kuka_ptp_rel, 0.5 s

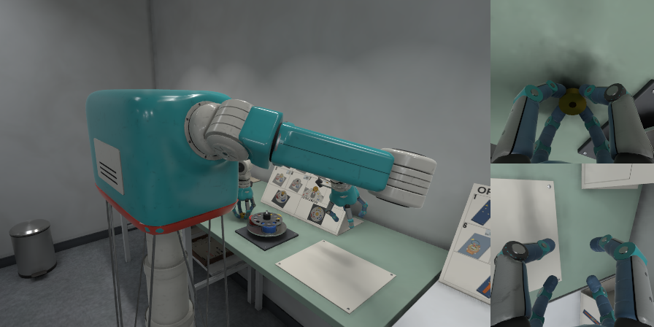R joints 48 65 -61 116 -130 71 -67, 479 -297 137, 43 -1 -90, 59 -75 29, 59, tips 0 -36 123, 37 0 123, 0 36 123, -36 0 123. L joints 41 26 -56 93 -132 91 45, 409 127 14, 1 -1 -100, 96 -28 1, 27, tips 0 20 123, 20 0 123, 0 -20 123, -20 0 123. Torso joints 577. Base. Camera -322 -720 532, 64 73 -26, 75 -66 0

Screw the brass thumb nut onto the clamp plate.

R: PTP_REL {A1 0.01, A2 -0.02, A3 -0.01, A4 -0.06, A5 0.02, A6 -0.02, A7 -0.03}
R: GRIP(59.4)
L: PTP_REL {A1 -2.55, A2 -1.17, A3 2.80, A4 8.74, A5 -6.91, A6 1.09, A7 16.98}
L: GRIP(11.6)
L: SET_index({index_x 0.0, index_y 0.0, index_z 1.2})
L: SET_ring({ring_x 0.3, ring_y 0.0, ring_z 1.0})
